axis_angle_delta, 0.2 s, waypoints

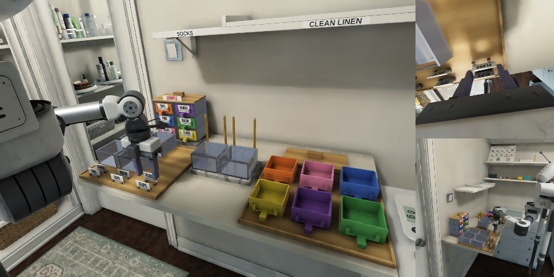R 565 74 56, 0 0 -100, 0 -100 0, 53. Base. Camera 89 -408 456, 80 43 -42, 45 -89 -8

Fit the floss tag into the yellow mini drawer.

position: 0.0 -3.7 0.8; gripper: 4.8
base: 0.0 0.0 0.0
